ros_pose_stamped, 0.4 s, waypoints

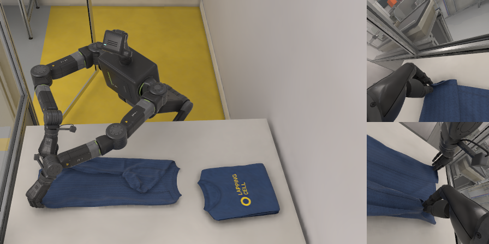R 602 54 863, -7 -4 -100, 89 44 -8, 0, tips 15 46 125, 23 51 126, 7 45 124, -13 47 122, -28 49 109. L 788 170 842, 1 0 -100, -100 6 -1, 0, tips 14 -39 126, 21 -54 127, 1 -53 127, -13 -47 122, -28 -49 109. Base. Camera 1119 1140 2465, -53 -37 -76, -64 76 8
right_pose: {position: {x: 0.6017, y: 0.0539, z: 0.8627}, orientation: {x: -0.528, y: -0.848, z: 0.035, w: 0.022}}
right_gripper: {position: 0.0000}
right_thumb: {thumb_x: 0.0153, thumb_y: 0.0460, thumb_z: 0.1247}
right_index: {index_x: 0.0234, index_y: 0.0512, index_z: 0.1260}
right_middle: {middle_x: 0.0068, middle_y: 0.0453, middle_z: 0.1239}
right_ring: {ring_x: -0.0129, ring_y: 0.0473, ring_z: 0.1221}
right_little: {little_x: -0.0277, little_y: 0.0493, little_z: 0.1094}
left_pose: {position: {x: 0.7885, y: 0.1697, z: 0.8416}, orientation: {x: -0.685, y: 0.728, z: 0.000, w: 0.004}}
left_gripper: {position: 0.0000}
left_thumb: {thumb_x: 0.0140, thumb_y: -0.0392, thumb_z: 0.1257}
left_index: {index_x: 0.0211, index_y: -0.0542, index_z: 0.1267}
left_middle: {middle_x: 0.0008, middle_y: -0.0530, middle_z: 0.1269}
left_ring: {ring_x: -0.0126, ring_y: -0.0472, ring_z: 0.1217}
left_little: {little_x: -0.0280, little_y: -0.0491, little_z: 0.1092}
base: {forward: 0.0000, left: 0.0000, turn_left: 0.000}

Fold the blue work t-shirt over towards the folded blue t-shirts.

right_pose: {position: {x: 0.5972, y: 0.0559, z: 0.8715}, orientation: {x: -0.512, y: -0.858, z: 0.036, w: 0.019}}
right_thumb: {thumb_x: 0.0200, thumb_y: 0.0809, thumb_z: 0.1064}
right_index: {index_x: 0.0181, index_y: 0.0283, index_z: 0.1155}
right_middle: {middle_x: 0.0046, middle_y: 0.0393, middle_z: 0.1200}
right_ring: {ring_x: -0.0129, ring_y: 0.0481, ring_z: 0.1221}
right_little: {little_x: -0.0276, little_y: 0.0500, little_z: 0.1094}
left_pose: {position: {x: 0.7806, y: 0.1777, z: 0.8662}, orientation: {x: -0.683, y: 0.731, z: -0.007, w: 0.007}}
left_thumb: {thumb_x: 0.0194, thumb_y: -0.0774, thumb_z: 0.1058}
left_index: {index_x: 0.0190, index_y: -0.0310, index_z: 0.1164}
left_middle: {middle_x: 0.0046, middle_y: -0.0405, middle_z: 0.1202}
left_ring: {ring_x: -0.0126, ring_y: -0.0471, ring_z: 0.1217}
left_little: {little_x: -0.0279, little_y: -0.0498, little_z: 0.1092}
